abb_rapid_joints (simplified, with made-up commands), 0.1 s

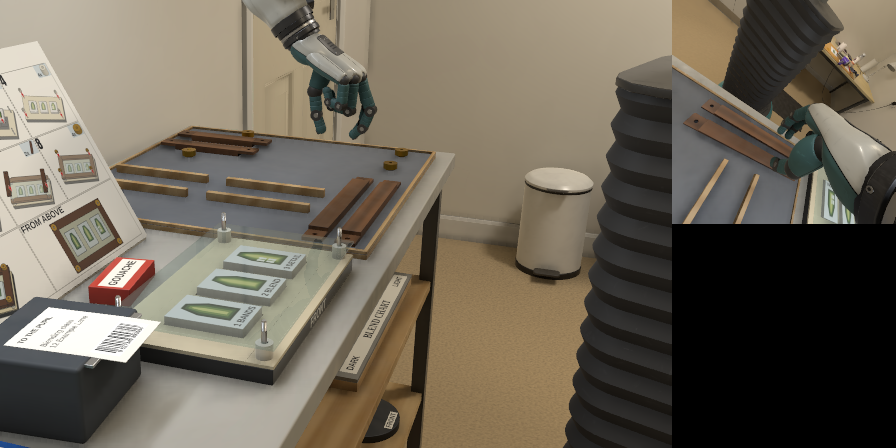R joints 4 74 89 109 -104 -105, 303 -493 141, 0 0 -100, -34 94 0, 38, tips 14 20 125, 24 73 125, 6 73 125, -10 40 66, -21 39 59. Torso joints 389. Base. Camera 1266 209 434, -76 -55 -35, -60 80 3
MoveAbsJ [3.8,73.5,89.4,108.6,-104.4,-105.1], v10, fine, tool0;
g_MoveTo 37.9;
Set_thumb [14.5,20.2,124.7];
Set_index [24.0,73.1,125.4];
Set_middle [6.1,73.3,125.5];
Set_ring [-9.7,40.3,65.7];
Set_little [-21.4,38.8,59.3];
Set_torso [388.7];
Set_base [0.0,0.0,0.0];

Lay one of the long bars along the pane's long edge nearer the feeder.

MoveAbsJ [4.2,70.0,87.9,104.8,-105.0,-106.4], v200, fine, tool0;
Set_thumb [14.6,20.1,124.7];
Set_index [23.9,72.5,125.3];
Set_middle [6.0,73.6,125.5];
Set_ring [-9.8,41.1,65.0];
Set_little [-20.7,38.9,59.2];
Set_base [-0.1,0.2,0.0];
